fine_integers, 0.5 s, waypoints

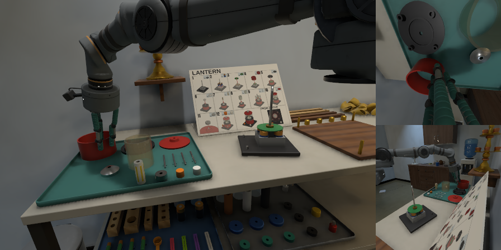R 825 4 58, 31 -5 -95, -94 13 -31, 28. Base. Camera 254 328 286, 55 -78 -30, -83 -55 -7
82502,448,5837,-19097,22016,-3527,2830,0,0,0

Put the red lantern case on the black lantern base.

82497,443,5841,-19100,22021,-3533,631,0,-1,-2
